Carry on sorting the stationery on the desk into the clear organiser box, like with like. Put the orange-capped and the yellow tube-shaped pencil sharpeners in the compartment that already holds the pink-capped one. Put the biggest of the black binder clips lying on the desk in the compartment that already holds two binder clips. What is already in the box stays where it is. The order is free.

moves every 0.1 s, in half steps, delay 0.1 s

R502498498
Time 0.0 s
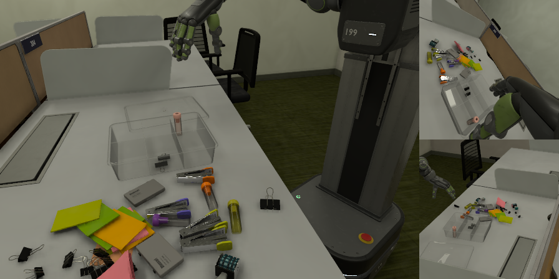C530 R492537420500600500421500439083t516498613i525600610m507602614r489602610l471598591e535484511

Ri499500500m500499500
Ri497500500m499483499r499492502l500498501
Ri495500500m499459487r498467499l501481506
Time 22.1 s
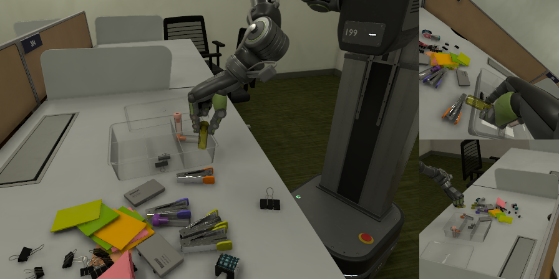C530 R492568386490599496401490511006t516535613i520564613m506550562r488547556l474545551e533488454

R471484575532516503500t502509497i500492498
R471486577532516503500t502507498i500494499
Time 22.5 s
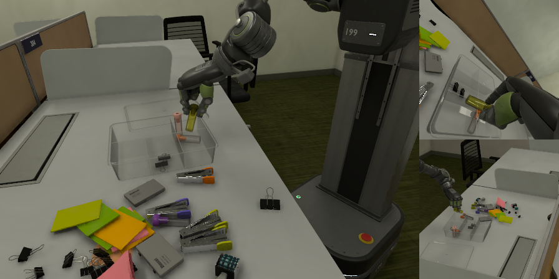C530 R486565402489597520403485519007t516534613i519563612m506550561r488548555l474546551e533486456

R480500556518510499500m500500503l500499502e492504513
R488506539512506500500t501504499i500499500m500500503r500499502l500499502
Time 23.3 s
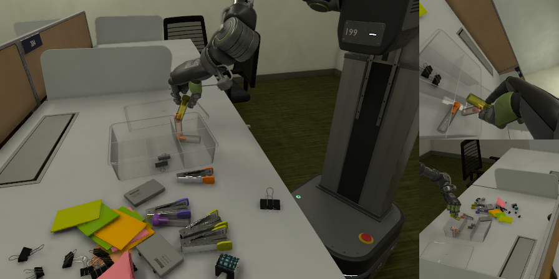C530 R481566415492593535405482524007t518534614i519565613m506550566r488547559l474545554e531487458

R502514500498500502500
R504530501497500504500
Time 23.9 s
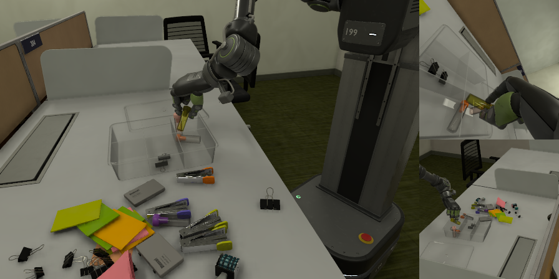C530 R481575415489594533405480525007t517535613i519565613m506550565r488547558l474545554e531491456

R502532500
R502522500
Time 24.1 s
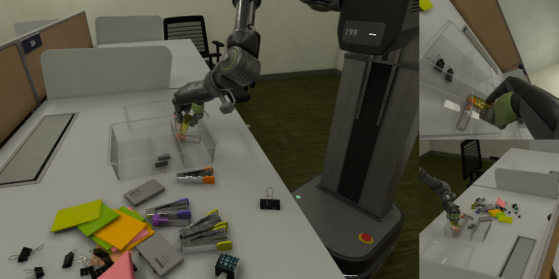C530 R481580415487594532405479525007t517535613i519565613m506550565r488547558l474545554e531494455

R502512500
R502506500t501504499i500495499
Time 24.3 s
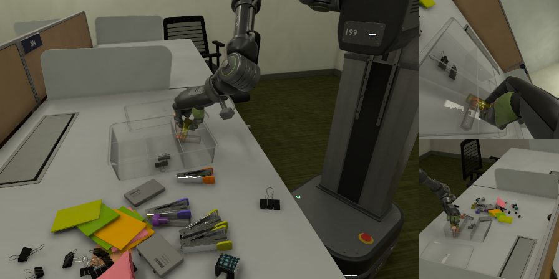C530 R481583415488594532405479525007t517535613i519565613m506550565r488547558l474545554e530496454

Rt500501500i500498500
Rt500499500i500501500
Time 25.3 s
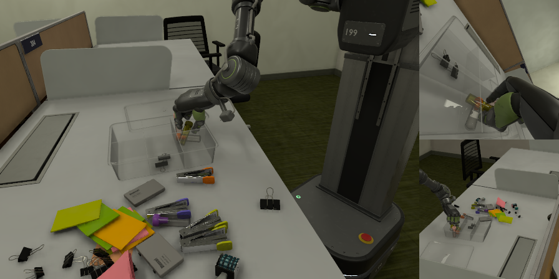C530 R481584415488594532405479525014t517529614i518569613m506550566r488547559l474545554e530496454

Rm500500503l500500502
Ri499503500l500500502
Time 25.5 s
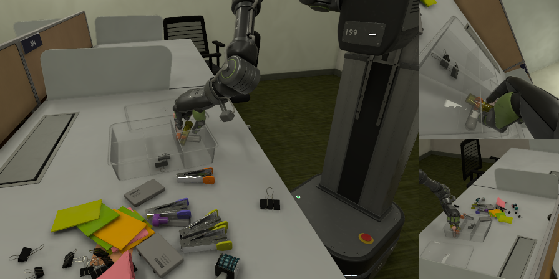C530 R481584415488594532405479525015t517528614i519569613m506550569r488546562l474544556e530496454

Rr500500501
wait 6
R502484498
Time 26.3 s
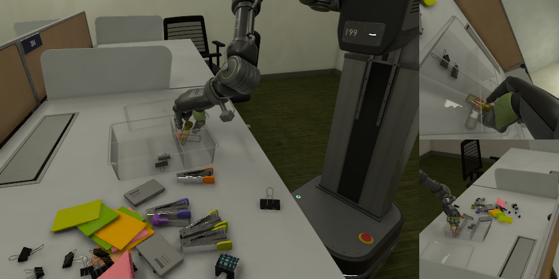C530 R481584415488594532405479525015t517528614i518570613m506550570r488546563l474544558e530496454

R504468499
R507448495498500500500t500494500i499508500
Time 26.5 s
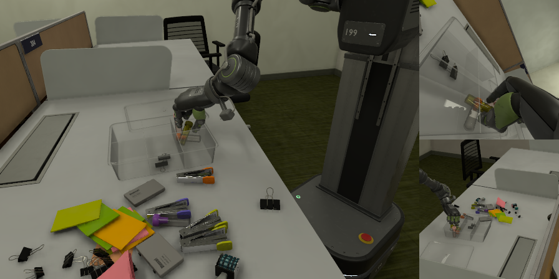C530 R481582415487594532405479525015t517528614i518570613m506550570r488546563l474544558e530496454

R512438488496498499500t500490500i499513500
R528440460490496497500e507470509
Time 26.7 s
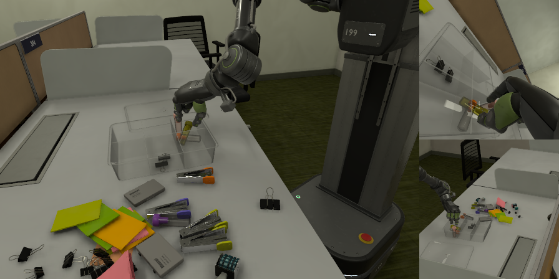C530 R482576414488594531405479525020t517525614i518572613m506550570r488546563l474544558e531493455

R548456432485494494500e509484495
R559472414479492493500
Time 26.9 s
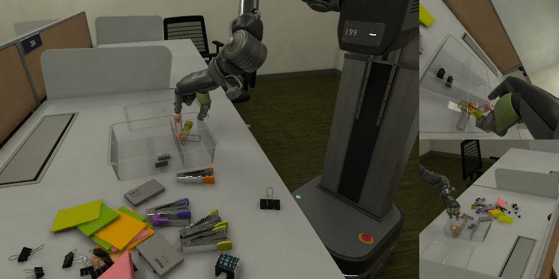C530 R485571410489596526405482524029t516520614i517581613m506550570r488546563l474544558e531489456

R564484406477490493500
R564492406475490492500t500499500
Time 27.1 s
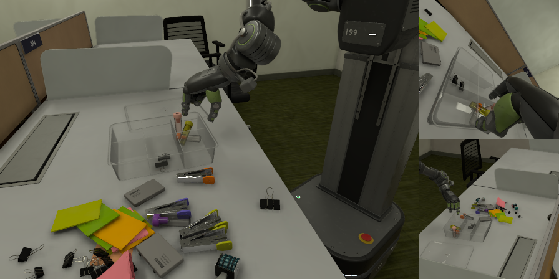C530 R491569400490598519404486522031t516519613i517582613m506550570r488546563l474544558e533488455

R564498404473490490500e512510473
R564504406471490490500e510516473
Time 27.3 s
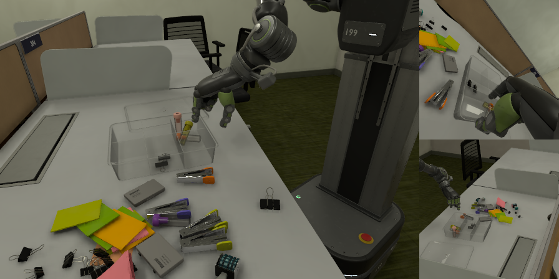C530 R496568392492599512403490520031t516518613i517582613m506550570r488546563l474544558e535488451

R564508408471490490500e512520469
R562510410475492490500e517522466
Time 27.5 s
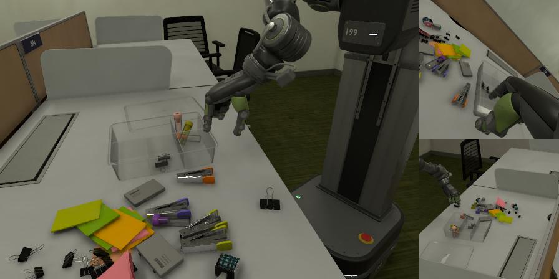C530 R504569380496600499402497517032t516518613i517582613m506550570r488546563l474544558e536489448

R559514416477494491500e520526462
R551516425481496493500e522528463
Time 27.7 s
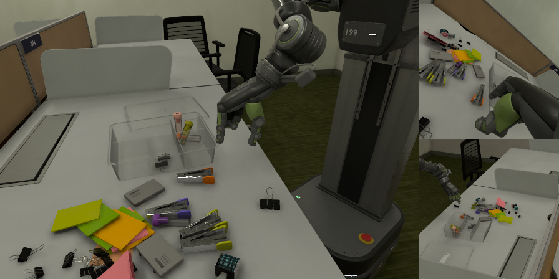C530 R511570370500600491401502514032t516518613i517582613m506550570r488546563l474544558e538492445

R543518438486496496500
R531518456490498497500
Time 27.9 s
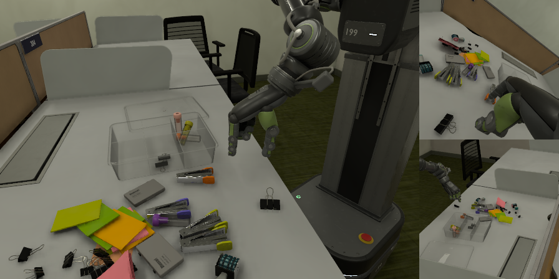C530 R516572363503599485401505513032t516518613i517582613m506550570r488546563l474544558e540495441

R520518473492498497500
R510510487
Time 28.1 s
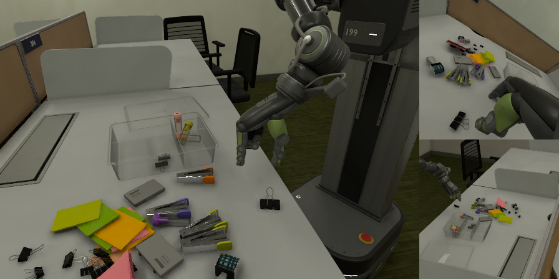C530 R519574358504598482401506512032t516518613i517582613m506550570r488546563l474544558e542497438

hold
hold
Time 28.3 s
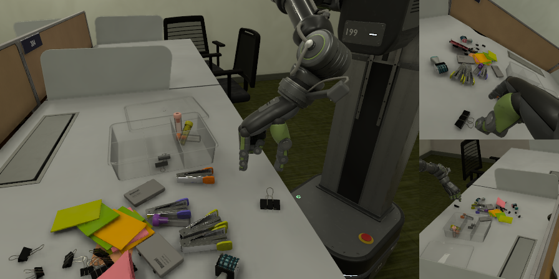C530 R519575357505598481401507512032t516518613i517582613m506550570r488546563l474544558e543498437

hold
R507510493
R514524484
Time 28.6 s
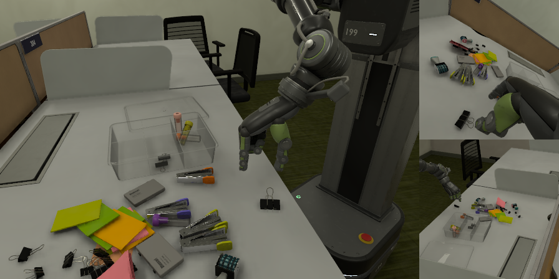C530 R519575357505598481401507512032t516518613i517582613m506550570r488546563l474544558e543498437

R522540475500498500500
R522548473
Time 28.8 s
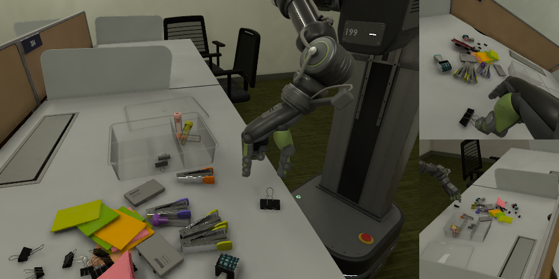C530 R521578355505598481401507512032t516518613i517582613m506550570r488546563l474544558e545501435

R517550480
R507542491
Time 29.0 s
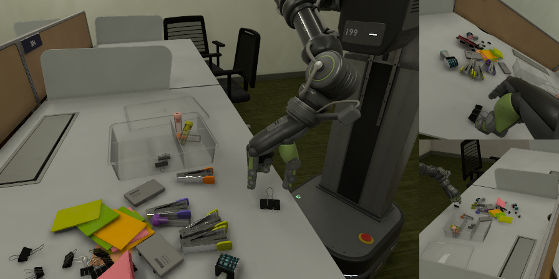C530 R523584352505598481401507511032t516518613i517582613m506550570r488546563l474544558e547505432

R502532498498498500500
R500524502
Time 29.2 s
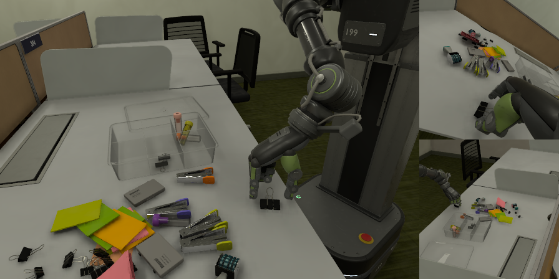C530 R524588351505598481401507511032t516518613i517582613m506550570r488546563l474544558e550509430

R502514502
R502506500
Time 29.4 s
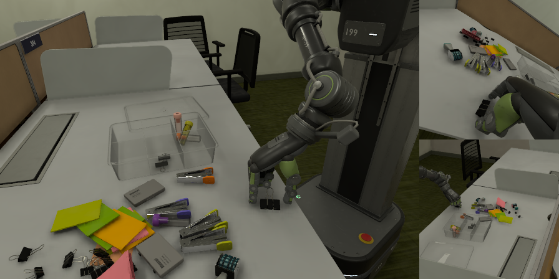C530 R524591352506598480401508510032t516518613i517582613m506550570r488546563l474544558e550510430

R502502500
hold
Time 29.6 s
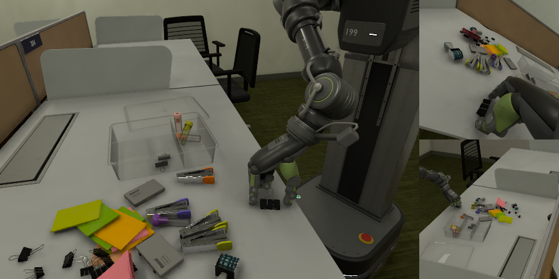C530 R524591352505598480401508510032t516518613i517582613m506550570r488546563l474544558e550511430

hold
Rt500506500i500495500
hold
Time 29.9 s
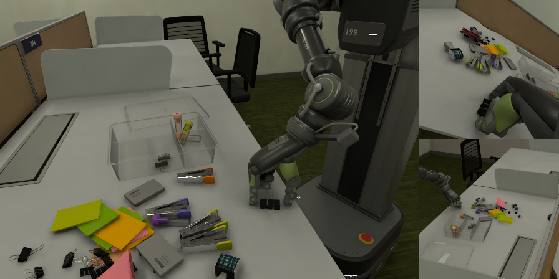C530 R524591352505598480401507510032t516518614i517582613m506550570r488546563l474544558e550511430

hold
Rt500505500
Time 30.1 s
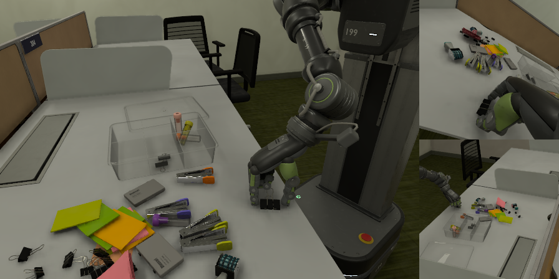C530 R524591352505598480401507510025t516523614i517578613m506550570r488546563l474544558e550511430

Ri500501500
Ri500504500
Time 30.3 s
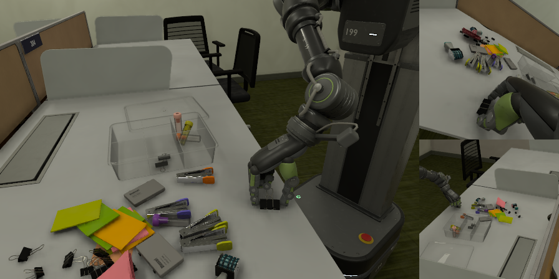C530 R524591352505598480401507510022t516525614i517577613m506550570r488546563l474544558e550511430

Rt500503499i499500500
Rt500507498i500494500m500500498r500500498l500500498
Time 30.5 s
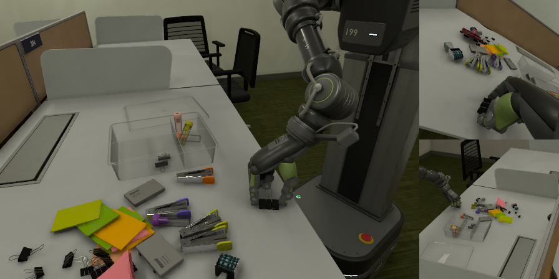C530 R524591352505598480401507510022t516526614i517580613m506550570r488546563l474544558e550511430

Rt501510497i501490500m500500497l501500498
Rr500500497l501500498
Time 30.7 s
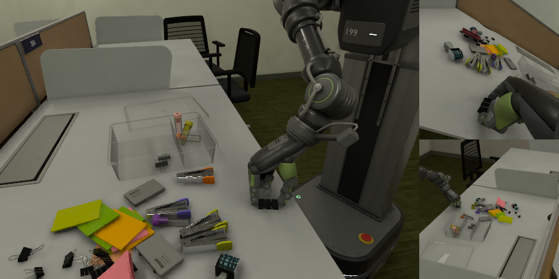C530 R524591352505598480401507510019t516529613i517578613m506550569r488546562l474544557e550511430

Rt501509498i501491500m500500497l501500498
Rt501510498r500500498
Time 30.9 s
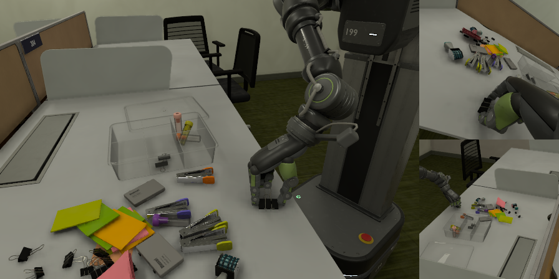C530 R524591352505598480401507510018t516529612i517577613m506550568r488546561l475544556e550511430

Ri501490500m500500497r500500498l500500498
Rt502512497r500500498l500500498
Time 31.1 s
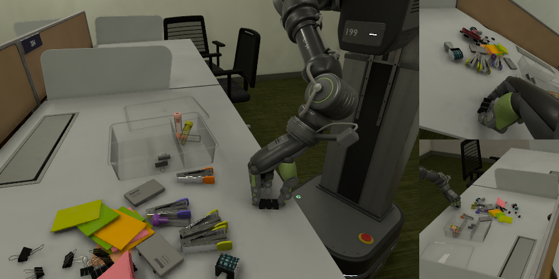C530 R524591352505598480401507510018t516529613i518576613m506550566r488546560l475544555e550511430

hold
Rt501510497i500493499m500500498r500500498l500500498
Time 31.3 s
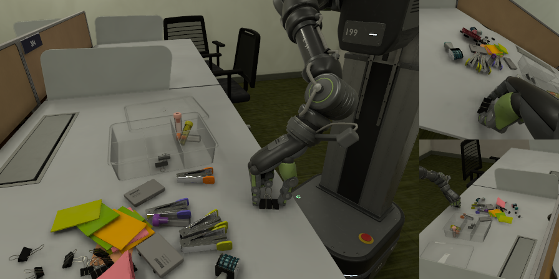C530 R524591352505598480401508510018t516529613i518576613m506550564r488546558l475544554e550511430

R502490500
R500480502t502511497m500500498r500500498e491490507
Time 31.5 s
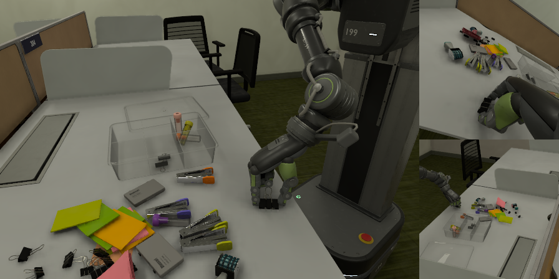C530 R524591352505598480401507510018t516529613i517576613m506550563r488546557l475544553e550511430

R495468505500496500500i501491500m500500498r500501499l500501499e482482510
R489464508502488500500
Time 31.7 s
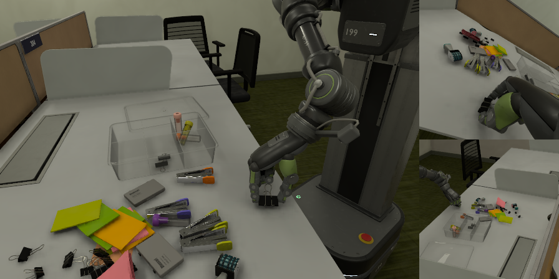C530 R524589352505598480401508510017t516530613i517577613m507550562r488546556l475544552e549510430

R477466517504478501500
R468470526506472501500
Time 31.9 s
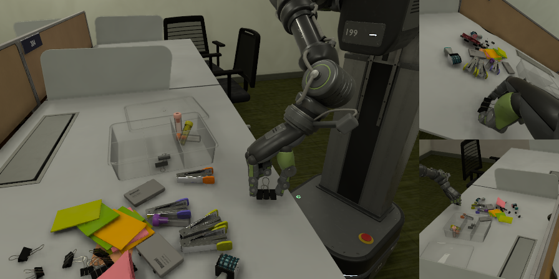C530 R522585353506598482400507505018t517529613i517577613m507550561r488547556l475545551e547507432

R463474531506466501500t501511497r499501499l500501500
R463478531506462501500
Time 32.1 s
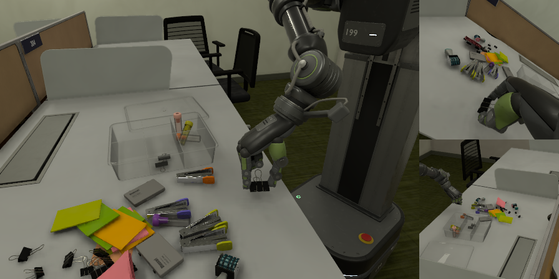C530 R518583356508599485400507494018t517529613i517576613m507550561r488547556l475545551e543503436

R463482529506462501500
R464484527508462501500
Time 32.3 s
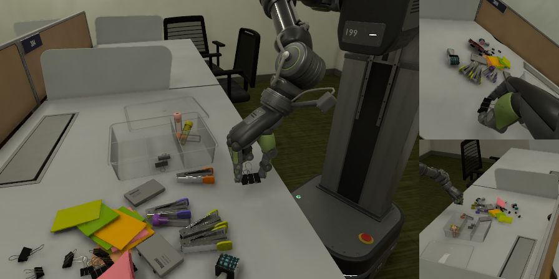C530 R514581359509599488402507480018t517529613i517576613m507550561r488548556l474546551e539500440

R466486527508462503500e469490546
R466486525506462503500t501510498i500492500
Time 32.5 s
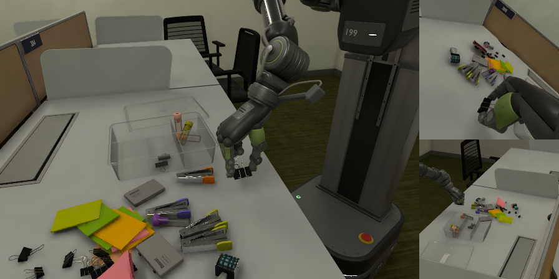C530 R510579362510599492406507467018t517529613i517576613m507550561r488548555l474546551e536498444

R468488526506462503500
R468488526506462503500i501493500
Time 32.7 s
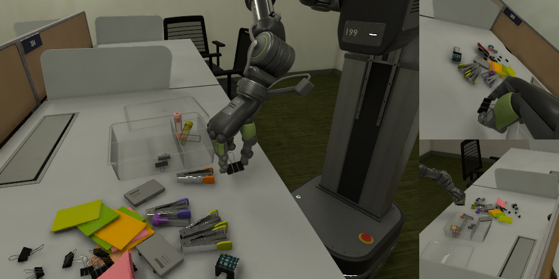C530 R507578364510599495411507454018t516528613i517576613m507550561r488548555l474546551e533497449

R470488526505462505500t501508498i500496500
R470488524505462505500t502506498i500499500m500500501
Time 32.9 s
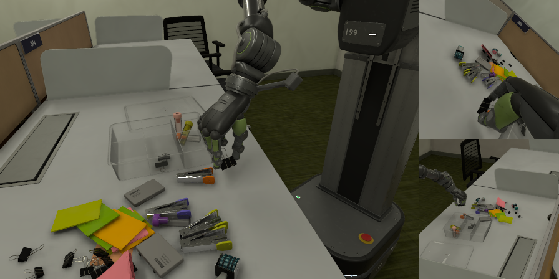C530 R503577367509600499418507443019t516528614i518575613m507550561r488548555l474546551e531497453

R470488524505462505500t502505499i499500500m500500502r500500501l500499501
R470490524505462505500t501504499i500499500m500500503r500499502l500499502
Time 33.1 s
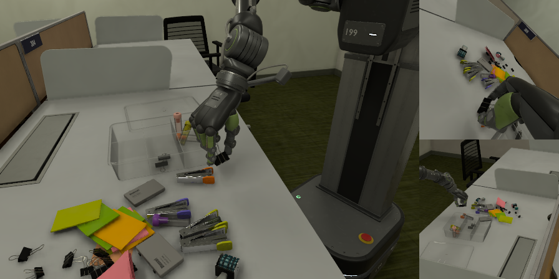C530 R500576370508600502427507432019t517528613i517577613m507550562r488548556l474546551e529496457

R470490526503462507500t500508498i500494500
R470490526503462507500t501511497i501490500m500501500
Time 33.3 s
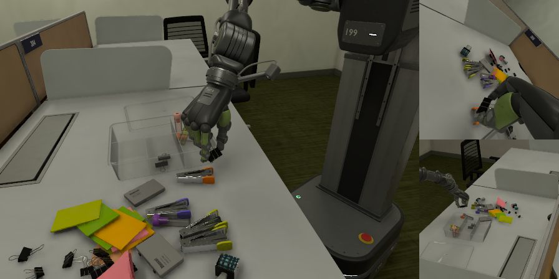C530 R497575372505600504437507423019t517528613i517577613m507550564r488547557l474545553e527497460

R470490526503462507500t501511497m500500498r500501499l500501499
R470492526503462507500t501513497i501490500m500500498e486528530
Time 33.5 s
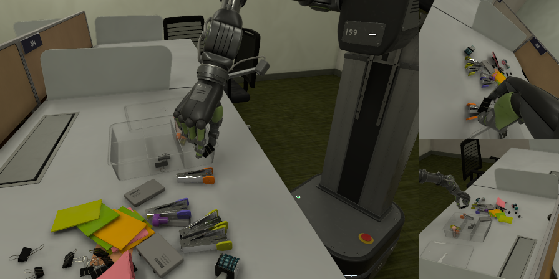C530 R493574375502600505447506415018t517529613i517576613m507550563r488547557l474545553e526498464

R468492526503460507500r500501498e488532529
R468494528503460507500t501512497l500500499e492530527
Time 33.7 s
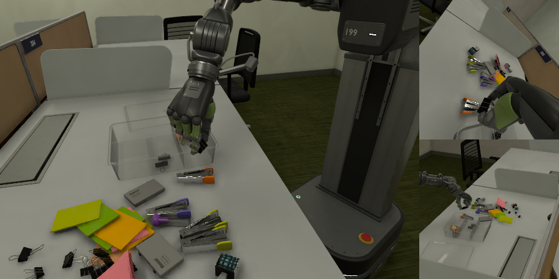C530 R490573378500600507459506409018t517528613i517575613m507550562r488548556l474546552e524501467

R465492529503460508500t501510498i500495500
R465492529503462508500t502508498i500497500
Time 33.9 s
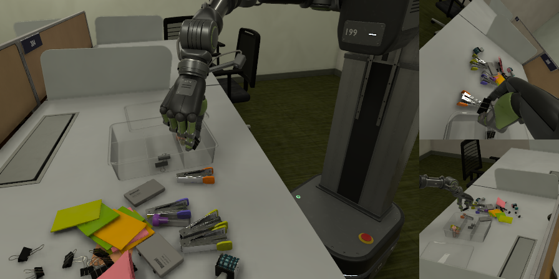C530 R486573381496600507473506404019t516528614i518575613m507550562r488548556l474546551e523504470

R465494531501462506500t502507499i500499500m500500501r500500501l500500501
R465496533501464506500t502505499i500499500m500500502r500499502
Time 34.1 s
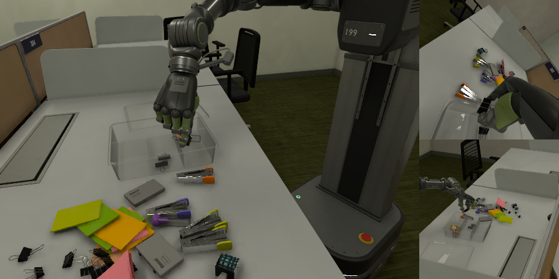C530 R482572384493599507486506401019t517528614i517576613m507550562r488548555l474545551e523506471

R465498531501468506500t501504499i500499500m500500503r500499503l501499502
R468500526499472506500t500505499m500500503l501499502
